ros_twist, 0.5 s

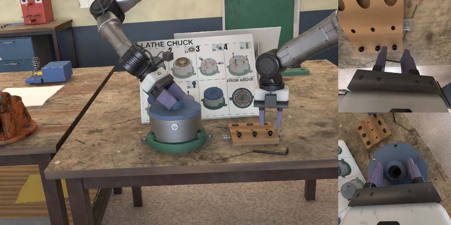R 430 -121 136, -6 74 -67, 100 8 0, 55. L 334 143 65, 1 -1 -100, -22 97 -1, 36. Base. Camera 1381 438 499, -80 -49 -34, -50 86 -7

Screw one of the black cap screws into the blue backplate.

right_twist: {linear: {x: 0.001, y: -0.008, z: 0.021}, angular: {x: 0.01, y: -0.01, z: 0.00}}
right_gripper: {position: 0.080}
left_twist: {linear: {x: 0.002, y: 0.000, z: -0.019}, angular: {x: 0.00, y: 0.00, z: 0.00}}
left_gripper: {position: 0.036}
cmd_vel: {linear: {x: 0.000, y: 0.000}, angular: {z: 0.000}}
